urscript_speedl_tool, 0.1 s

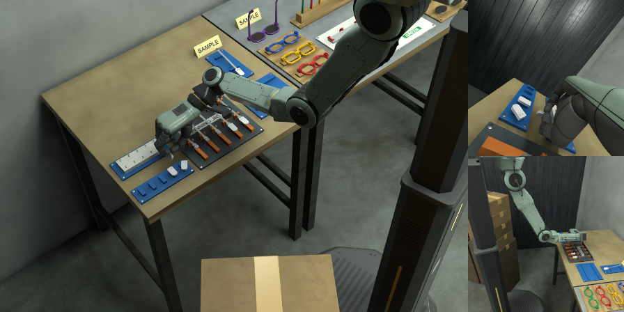R -256 1299 1155, -31 91 -28, -76 -41 -50, 0, tips 22 47 129, 25 66 131, 8 54 75, -14 52 67. Base. Camera 1324, -3 75 66, 100 5 0

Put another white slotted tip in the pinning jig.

speedl(in_tool([-0.007, 0.022, 0.085, 0.00, 0.00, 0.00]), a=5)
rq_move(254)
set_thumb([0.000, 0.000, 0.000])
set_index([0.000, 0.000, 0.000])
set_middle([0.000, 0.000, 0.000])
set_ring([0.000, 0.000, 0.000])
set_base([0.000, 0.000, 0.00])
